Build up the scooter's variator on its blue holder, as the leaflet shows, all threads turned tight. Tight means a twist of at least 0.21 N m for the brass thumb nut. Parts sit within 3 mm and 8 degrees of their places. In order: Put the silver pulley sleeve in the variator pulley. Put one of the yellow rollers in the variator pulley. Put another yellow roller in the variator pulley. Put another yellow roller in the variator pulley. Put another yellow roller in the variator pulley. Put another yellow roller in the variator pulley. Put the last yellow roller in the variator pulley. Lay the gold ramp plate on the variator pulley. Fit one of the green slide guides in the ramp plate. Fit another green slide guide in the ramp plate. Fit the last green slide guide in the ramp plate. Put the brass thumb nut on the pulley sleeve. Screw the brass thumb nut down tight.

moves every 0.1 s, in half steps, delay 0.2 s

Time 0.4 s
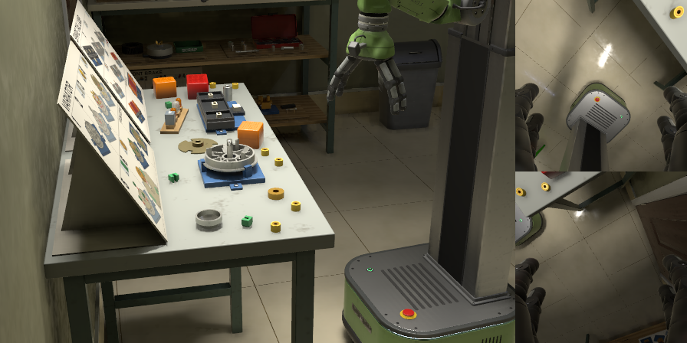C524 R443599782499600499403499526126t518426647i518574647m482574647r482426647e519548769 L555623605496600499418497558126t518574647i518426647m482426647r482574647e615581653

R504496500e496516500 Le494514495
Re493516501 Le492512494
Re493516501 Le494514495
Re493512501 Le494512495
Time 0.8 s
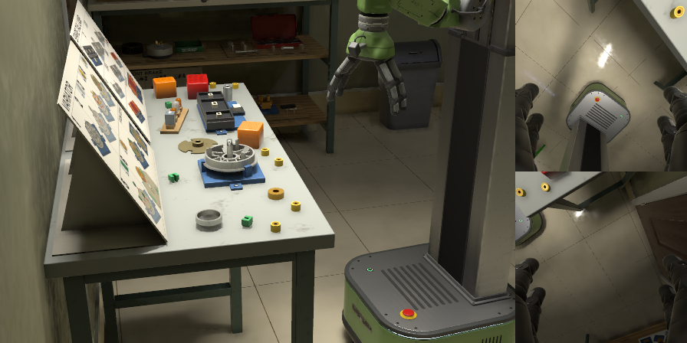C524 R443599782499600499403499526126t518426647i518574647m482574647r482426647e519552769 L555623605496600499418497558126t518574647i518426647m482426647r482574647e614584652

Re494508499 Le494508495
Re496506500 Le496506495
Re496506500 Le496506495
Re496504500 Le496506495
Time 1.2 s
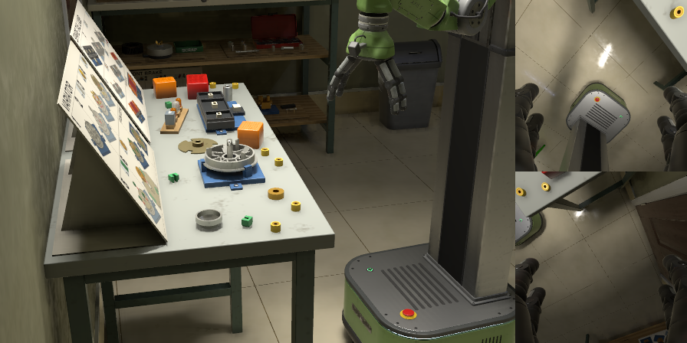C524 R443599782499600499403499526126t518426647i518574647m482574647r482426647e518555770 L555623605496600499418497558126t518574647i518426647m482426647r482574647e614587652

Re496502500 Le497504496
Re498502499 Le497502496
Re498502499 Le497502496
R505500498
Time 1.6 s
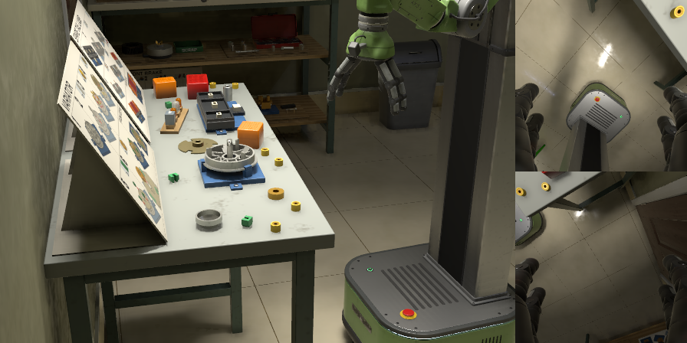C524 R443599782499600499403499526126t518426647i518574647m482574647r482426647e517557770 L555623605496600499418497558126t518574647i518426647m482426647r482574647e613588651

hold
hold
R503498499
hold
Re498498499 Le497502496
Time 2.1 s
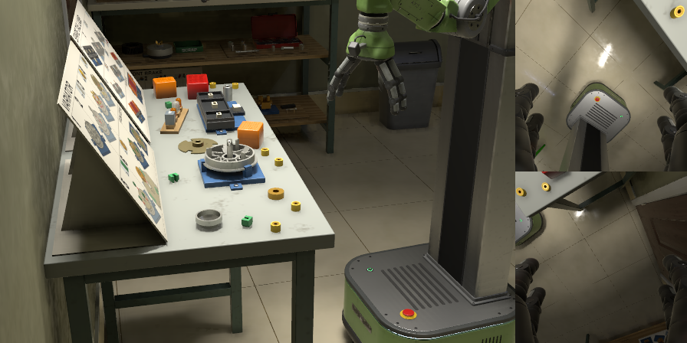C524 R443599782499600499403499526126t518426647i518574647m482574647r482426647e517558770 L555623605496600499418497558126t518574647i518426647m482426647r482574647e613588651

Re498500499 Le497502496
Re498500499 Le499502497
Re498500499 L502500501e499500497
Re498500499 Le499502497
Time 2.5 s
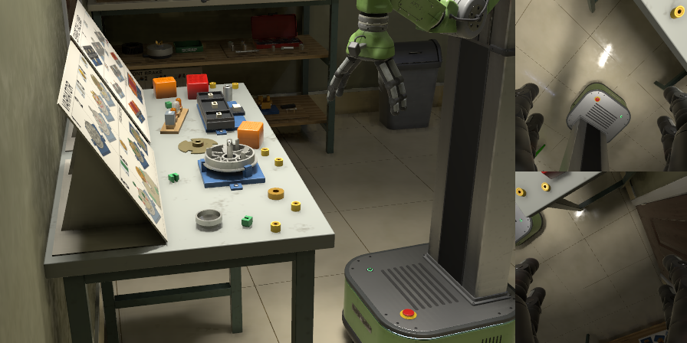C524 R443599782499600499403500526126t518426647i518574647m482574647r482426647e517558770 L555623605496600499418498558126t518574647i518426647m482426647r482574647e613588651

Re498500499 Le497502496
Re498500499 L503500499e497502496
hold
hold
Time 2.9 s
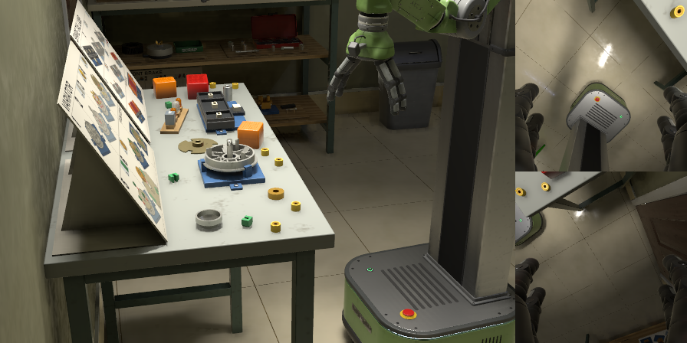C524 R443599782499600499403499526126t518426647i518574647m482574647r482426647e517558770 L555623605496600499418497558126t518574647i518426647m482426647r482574647e613589651

hold
hold
B502504499
B505512497
B511523494
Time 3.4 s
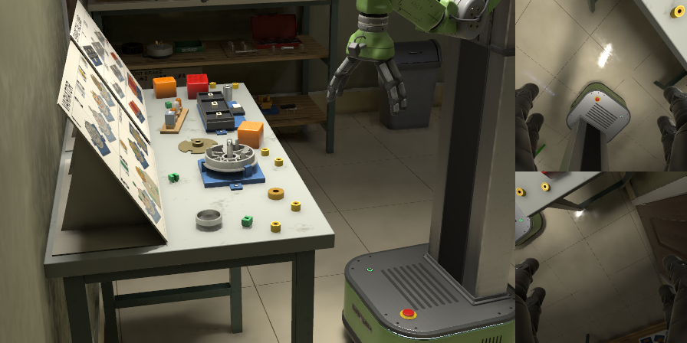C524 R443599782499600499403499526126t518426647i518574647m482574647r482426647e517558770 L555623605496600499418497558126t518574647i518426647m482426647r482574647e613589651

B516534491
B521545489
B524553487
B527558486
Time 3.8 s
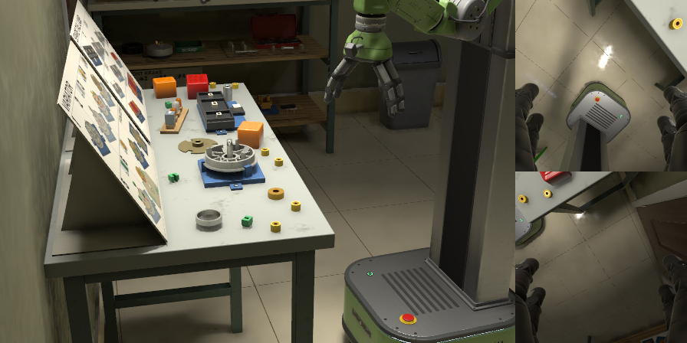C524 R443599777499600499404500527126t518426647i518574647m482574647r482426647e516558762 L552622598496600499419498559126t518574647i518426647m482426647r482574647e610589642

B528561485
B529562485
B529561485
B527558485
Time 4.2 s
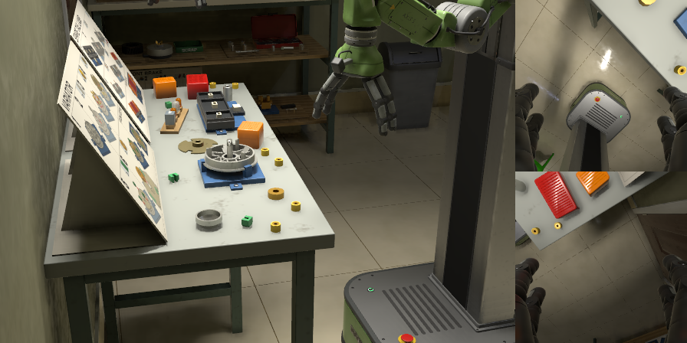C524 R442599757499600500405499531126t518426647i518574647m482574647r482426647e515558741 L544623574496600500422497562126t518574647i518426647m482426647r482574647e604589618

B524553486
B521545489
B517536492
B512526494
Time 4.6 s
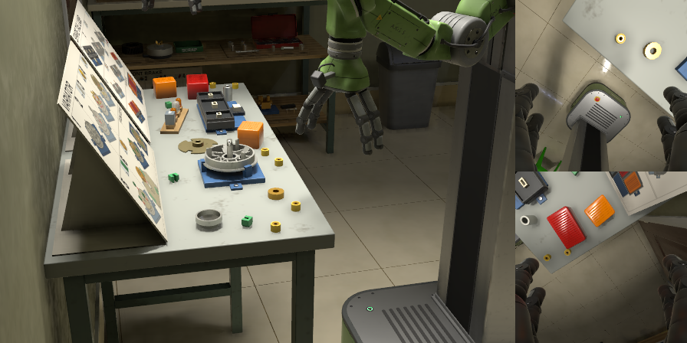C524 R440599739499600500406500535126t518426647i518574647m482574647r482426647e512558720 L534623552496600500424497566126t518574647i518426647m482426647r482574647e596589593

B506514496
hold
hold
hold
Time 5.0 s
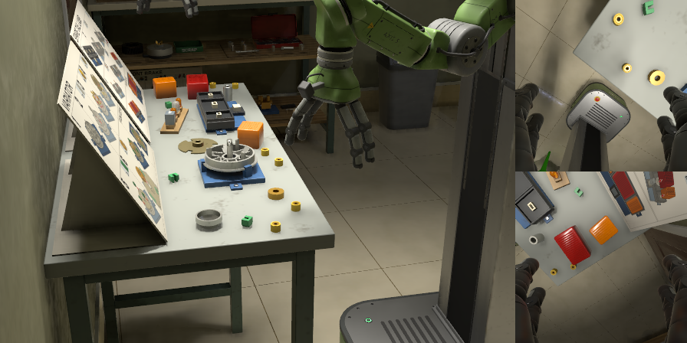C524 R439599730499600500407499537126t518426647i518574647m482574647r482426647e510558710 L529623541496600500426497567126t518574647i518426647m482426647r482574647e592589581

hold
hold
hold
hold
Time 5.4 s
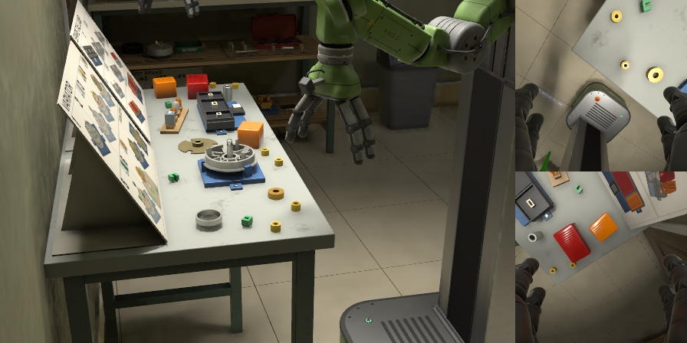C524 R439599732499600499407499537126t518426647i518574647m482574647r482426647e511558710 L530622543496600499426498567126t518574647i518426647m482426647r482574647e592589581

hold
hold
R514502497502484501500t500503500i500498500m500498500r500502500 L489494500499504504500t500497500i500503500m500503500r500497500
R524506488504464500500t500508500i500492500m500492500r500508500 L470490499495508507500t500492500i500509500m500509500r500491500
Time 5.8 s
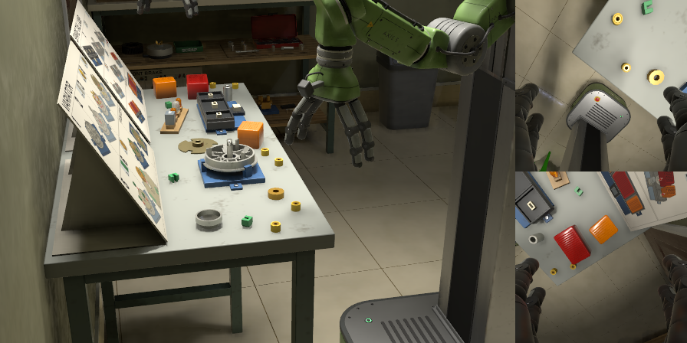C524 R439599731499600500407499537126t518426647i518574647m482574647r482426647e510558710 L529623542496600500426497567126t518574647i518426647m482426647r482574647e592589581

R538516478507440498500t500512500i500488500m500488500r500512500 L442486495491514512500t500488500i500512500m500512500r500488500
R549520473508420497500t500510500i500489500m500489500r500511500 L417484492488520515500t500489500i500511500m500511500r500489500
R559528473508404495500t500508500i500489500m500489500r500511500 L398486493484524520500t500492500i500511500m500511500r500489500
R563530475511396493500t500506500i500489500m500489500r500511500 L388488496481526521500t500495500i500511500m500511500r500489500
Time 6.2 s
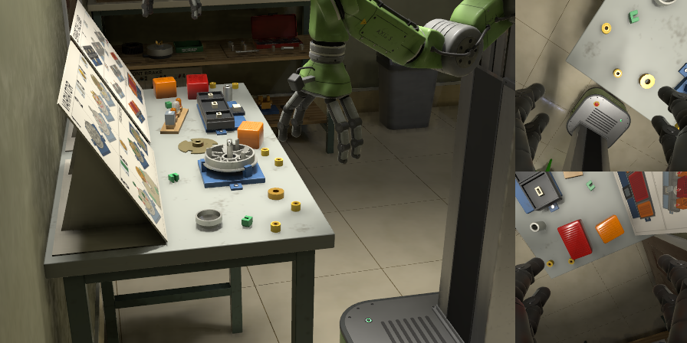C524 R443600729499600502401499514115t518434647i518566647m482566647r482434647e513565708 L523621542492600497430497571115t518566647i518435647m482435647r482565647e589590580

R563532479512394492500t500505500i500489500m500489500r500511500 L390492497481526521500t500495500i500511500m500511500r500489500
R558530483511398489500t500505500i500489500m500489500r500511500 L403494495482524519500t500494500i500511500m500511500r500489500
R555532484509396486500t500507500i500489500m500489500r500511500 L429498497485518516500t500493500i500511500m500511500r500489500
R552534486510394485500t500508500i500489500m500489500r500511500 L455502500491512512500t500492500i500511500m500511500r500489500
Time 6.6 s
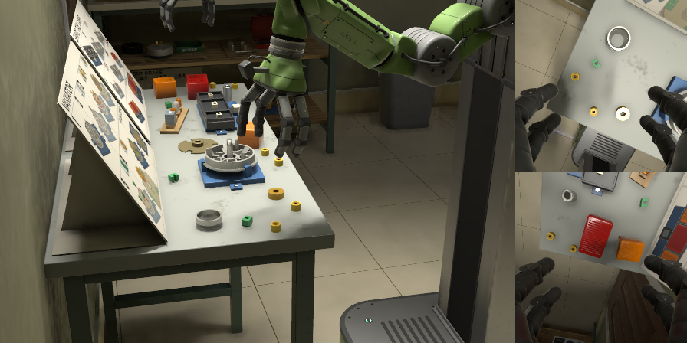C524 R454607724498600509415503447092t518444647i518552647m482552647r482448647e524575702 L500619540479597488443498582093t518557647i518448647m482448647r482552647e577593577

R552532488511396483500t500509500i500489500m500489500r500511500 L478502500495506507500t500491500i500512500m500512500r500488500
R547530490513400483500t500509500i500488500m500488500r500512500 Lt500491500i500512500m500512500r500488500
R543530488512398481500t500509500i500488500m500488500r500512500 Lt500491500i500512500m500512500r500488500
R540530490512396479500t500508500i500493500m500493500r500507500 Lt500491500i500512500m500512500r500488500
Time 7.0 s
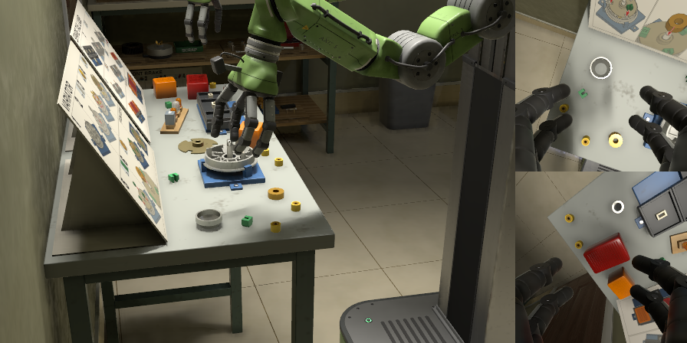C524 R464613722499599515474514404070t518453647i518539647m482539647r482461647e536580698 L489619540471594484452500587070t518547647i518461647m482461647r482539647e572594576

R537530488511398476500t500511500i500494500m500494500r500506500e552468481 Lt500488500i500506500m500506500r500494500e509484505
R532530489511402476500t500512499i500496499m500496499r500504499e549460482 Lt500488500i500505500m500505500r500495500e509484504
R532530484510400474500t500503499i500494498m500494498r500506498 Lt500491500i500501500m500501500r500499500
R530530483512398473500t500510497i500482494m500482494r500518494 Lt500494498i500513497m500513497r500487497
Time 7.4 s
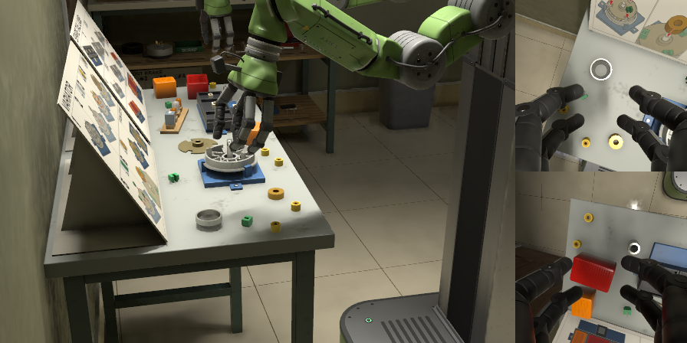C524 R472620720499597522546520414048t518464647i518529647m482529647r482471647e546581694 L489619540470594484452500588045t518535647i518474647m482474647r482526647e572593576

R526530482511404472500t500504500i500500501m500500501r500500501 Lt500497500i500501500m500501500r500499500
R521530484510412474500t500508499i500493499m500493499r500507499 Lt500495499i500505499m500505499r500495499
R516524487508432479500t500499502i500508503m500508503r500492503 Lt500498501i500495501m500495501r500505501
R512518490506452485500t500499501
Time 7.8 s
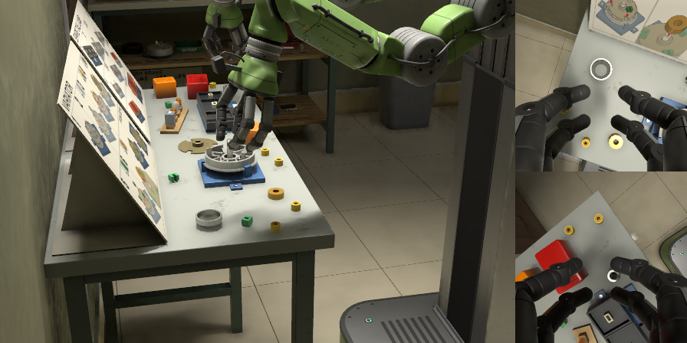C524 R478626717499596529594511467026t518475645i518517644m482517644r482483644e554579690 L489619540470594484452500587027t518525646i518482646m482482646r482518646e573592577

R507508494503476493500
Rr500497500
hold
Ri500501500m500501500
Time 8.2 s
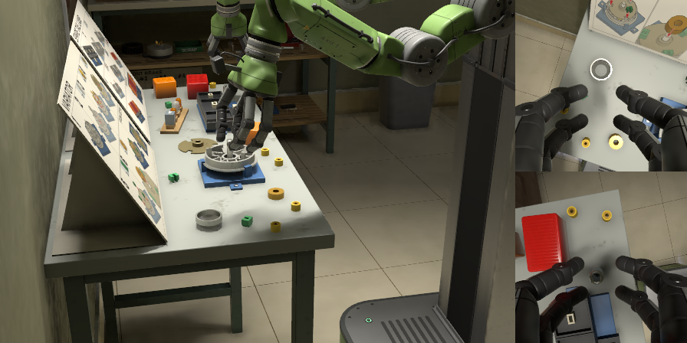C524 R480630714499594533600500504033t518475647i518524647m482524647r482476647e558579689 L489619540470594484452500587029t518523647i518477646m482477646r482523647e573592577

R502498501500500500500
hold
L504498500
hold
L504498500
hold
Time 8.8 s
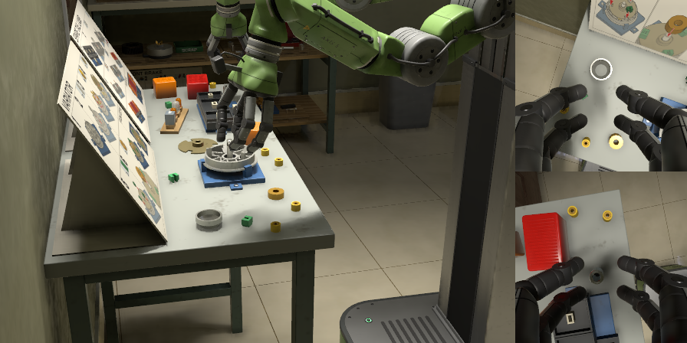C524 R480630714499594533600500504034t518475647i518525647m482525647r482475646e558579689 L489619540470594484452500588030t518523647i518477647m482477647r482523647e573592577

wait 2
R499506504e493512502 Le494510498
R495516507
R493528508
R491534507
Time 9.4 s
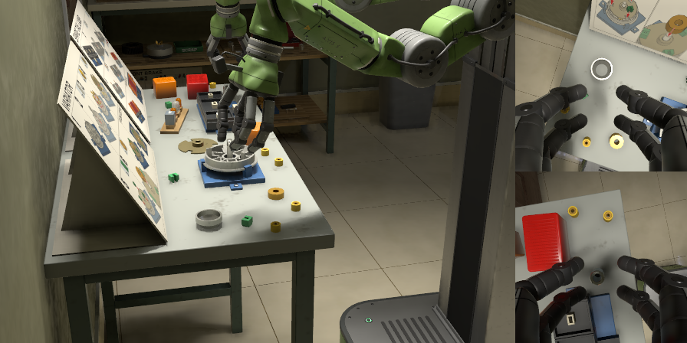C524 R480631715499594533600500504034t518475647i518525647m482525647r482475646e557580689 L489619540470594484452500588030t518523647i518477647m482477647r482523647e573593577

R494540504
R499540502
R502538501
R504536500
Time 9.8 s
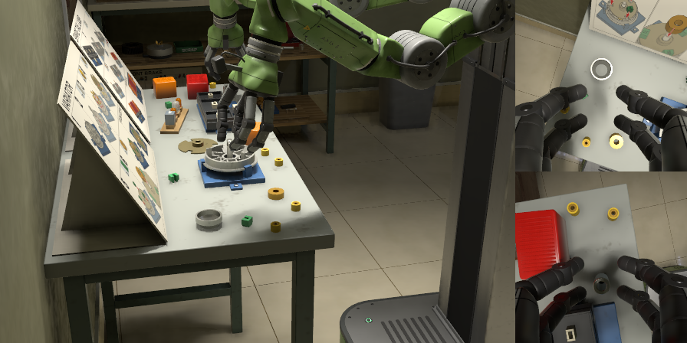C524 R478639716499594533600499504034t518475647i518525647m482525647r482475646e555583689 L489619540470594484452500588030t518523647i518477647m482477647r482523647e573594576

R503528499
R502520501
R502508501
hold
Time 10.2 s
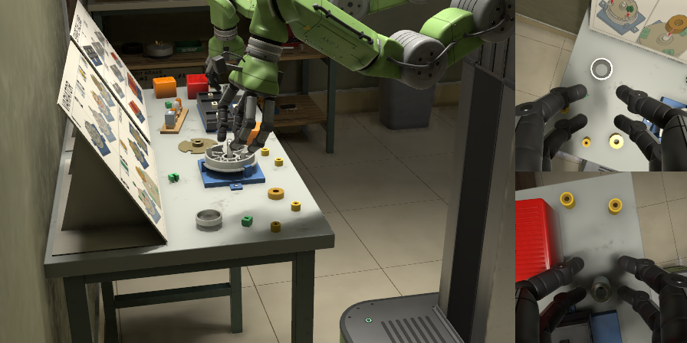C524 R478646716499594533600500504034t518475647i518525647m482525647r482475646e556587689 L489619540470594484452500587030t518523647i518477647m482477647r482523647e573594576

hold
Rt500503500i500497500m500497500r500502500
Rt500508500i500491500m500491500r500508500
Rt500502499i500496499m500496499r500503499
Rt500511496i500483494m500483494r500516495
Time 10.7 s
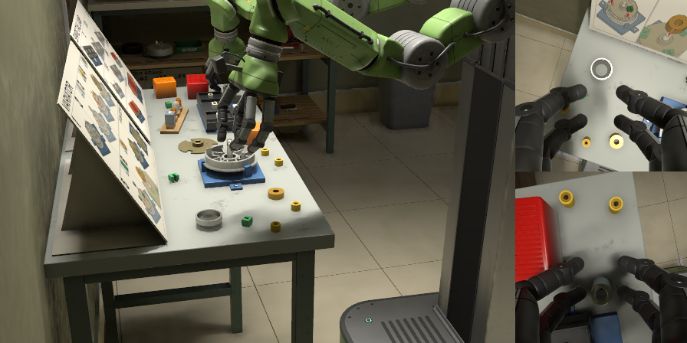C524 R478646716499594533600500504033t518475647i518525647m482525647r482475646e556587689 L489619540470594484452500587030t518523647i518477647m482477647r482523647e573594576

Rt500504500i500496500m500496500r500503500
Rt500502501i500498501m500502501r500497501
Rt500500502i500502503
R502500501t500506498i500490496m500487495r500512496
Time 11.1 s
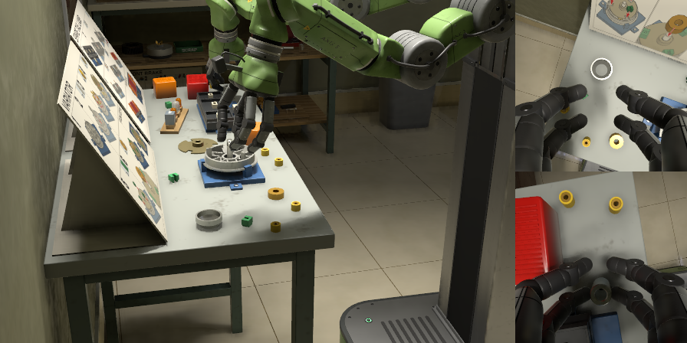C524 R478647716499594533600500504011t518485644i518512644m482517646r482482645e556587689 L489619540470594484452500587030t518523647i518477647m482477647r482523647e573594576

Rt500517492i500475487m500472487r500528488
Rt500522488i500468480m500464480r500536481
Rt500514492i500480488m500468483r500532484
Rt500507497i500490496m500476490r500524490
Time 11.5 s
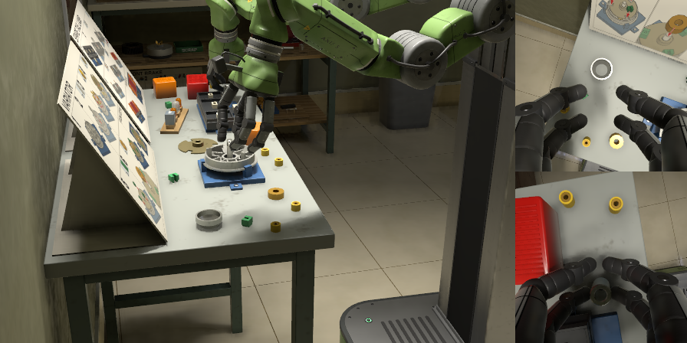C524 R478647716499594533600500504000t518491643i518505642m482516646r482482645e556587689 L489619540470594484452500588030t518523647i518477647m482477647r482523647e573594576

Rt500499500i500500501m500486495r500514495
Rt500493502i500509504m500496499r500504499
Rt500493502i500509503m500496499r500504499
Rt500498501i500504502m500492498r500508498
R502498501t500508497i500490495m500481493r500519493
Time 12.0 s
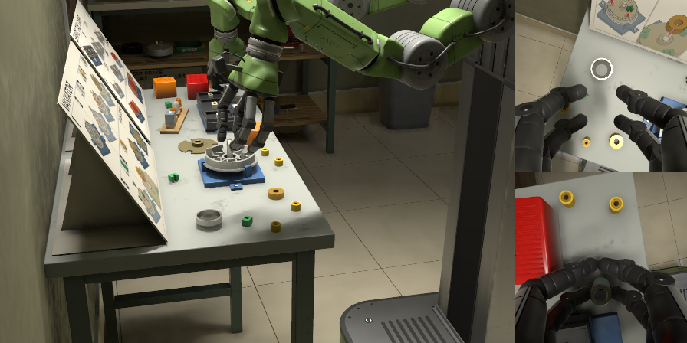C524 R478647716499594533600500504002t518488644i518507643m482517646r482482646e556587689 L489619540470594484452500587030t518523647i518477647m482477647r482523647e573594576

R502490501t500517492i500477487m500470485r500530486
R502484501t500517491i500476486m500467482r500533483
R502486501t500509495i500486492m500472486r500528487
Rt500502499i500496498m500481492r500518493
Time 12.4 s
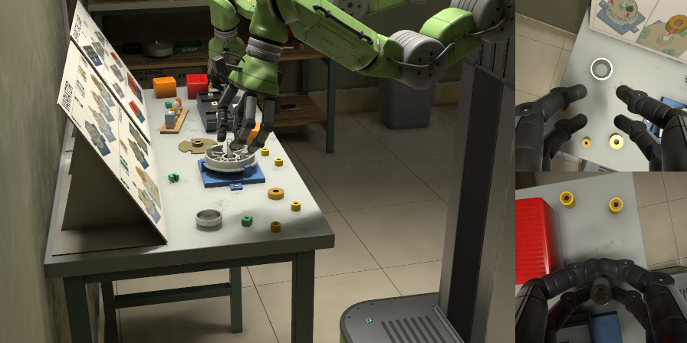C524 R478645716499594533600500504000t518492642i518503641m482516646r482483646e556587689 L489619540470594484452500588030t518523647i518477647m482477647r482523647e573594576

Rt500495502i500506503m500491497r500508498
Rt500492503i500511504m500496499r500504499
Ri500509504
Rt500503499i500497499m500487495r500513495
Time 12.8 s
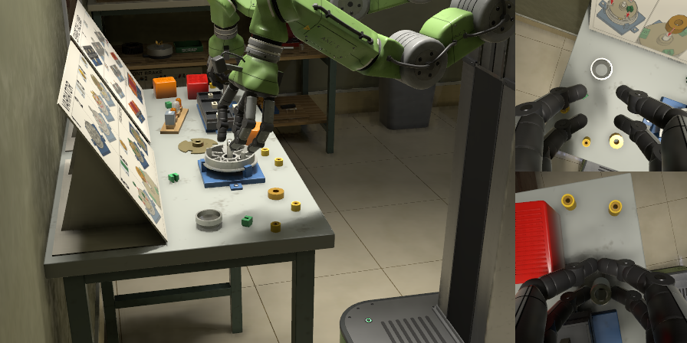C524 R478645716499594533600500504000t518489644i518505642m482517646r482482647e556587689 L489619540470594484452500587030t518523647i518477647m482477647r482523647e573594576

R503496499t500513494i500483492m500476489r500524489
Rt500519490i500474485m500467482r500532483
R503496499t500513493i500482489m500469484r500531484
Rt500505498i500492496m500478490r500522490
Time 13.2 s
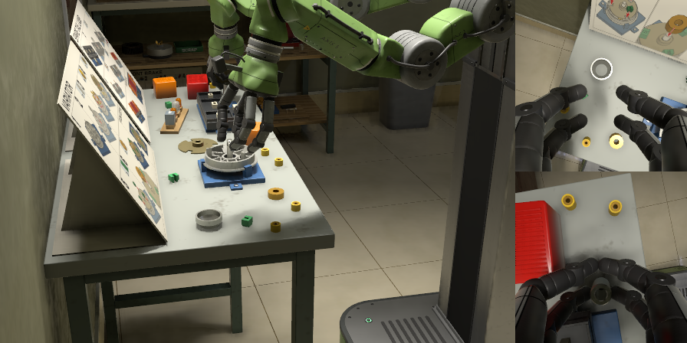C524 R478644716499594533600500504000t518492642i518503641m482516646r482483646e556587689 L489619540470594484452500587030t518523647i518477647m482477647r482523647e573594576

Rt500498501i500502501m500488495r500513495
Rt500492503i500510504m500496499r500504499
R503490497498496499500i500510504
R501476492497488497500t500498501i500503501m500491497r500509497
R499454474494472493500t500510496i500488494m500479491r500520492
